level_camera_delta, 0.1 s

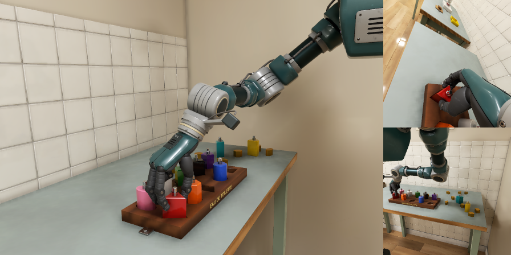R -45 254 548, 0 100 3, -85 2 -53, 29, tips 16 23 124, 26 69 126, 5 67 125, -10 43 56, -22 41 51. Base. Camera 316, 0 18 98, 100 3 0

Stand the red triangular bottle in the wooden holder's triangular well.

R502464509500501500512t500492500i499509500m500509500r500499502l500500502 B500500500
